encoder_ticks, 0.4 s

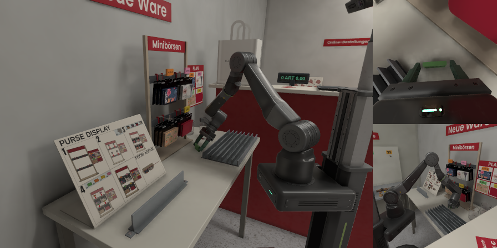R joints 57 56 78 53 50 -114, 437 -407 16, 59 22 -78, 35 -94 0, 76. Torso joints 523. Base. Camera 534 813 524, -2 -96 -29, -100 2 1
2699,2680,2941,2648,2620,747,76,523,0,0,2048

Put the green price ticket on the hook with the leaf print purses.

2699,2680,2941,2648,2620,748,36,523,0,0,2048
